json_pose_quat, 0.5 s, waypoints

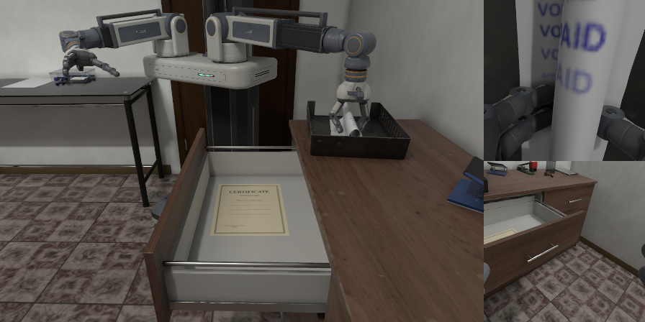R 563 4 988, 31 91 -29, 94 -25 22, 126, tips 0 -75 146, 12 74 147, -12 74 147. L 205 724 819, 1 0 -100, 45 -90 0, 21, tips 0 23 144, 12 -15 145, -12 -15 145. Camera 1131 967 1158, -74 -51 -44, -56 83 -2
{"right": {"position": [0.563, 0.004, 0.988], "rotation": [0.289, -0.595, -0.539, -0.522], "gripper": 0.126, "thumb": [0.000, -0.075, 0.146], "index": [0.012, 0.074, 0.147], "middle": [-0.012, 0.074, 0.147]}, "left": {"position": [0.205, 0.724, 0.819], "rotation": [0.001, -0.973, -0.229, -0.004], "gripper": 0.021, "thumb": [0.000, 0.023, 0.144], "index": [0.012, -0.015, 0.145], "middle": [-0.012, -0.015, 0.145]}}

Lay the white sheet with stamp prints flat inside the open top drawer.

{"left": {"position": [0.205, 0.724, 0.834], "rotation": [0.000, -0.973, -0.229, -0.004], "gripper": 0.023, "thumb": [0.000, 0.024, 0.145], "middle": [-0.012, -0.016, 0.146]}}
